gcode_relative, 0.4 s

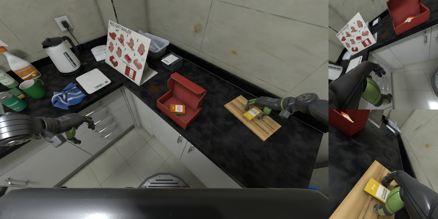R 483 -508 825, 0 1 -100, 84 54 1, 63, tips 15 8 125, 24 86 126, 6 86 125, -10 40 66, -21 39 59. L 306 333 929, -8 4 -100, -94 33 8, 57, tips 15 -11 124, 24 -83 125, 6 -83 125, -10 -40 66, -21 -39 60. Base. Head 0 55. Camera 94 -1 1413, 57 0 -82, 0 -100 0

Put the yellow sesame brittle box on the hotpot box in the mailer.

T1 G91 G1 X0.0 Y0.4 Z-0.7 A0.0 B0.0 C0.0 S40.6
T1 M100 (thumb) -0.1 12.3 0.0
T1 M100 (index) 0.0 -11.7 0.0
T1 M100 (middle) 0.0 -12.8 0.0
T2 G91 G1 X0.0 Y0.0 Z0.0 A0.0 B0.0 C0.0 S57.5
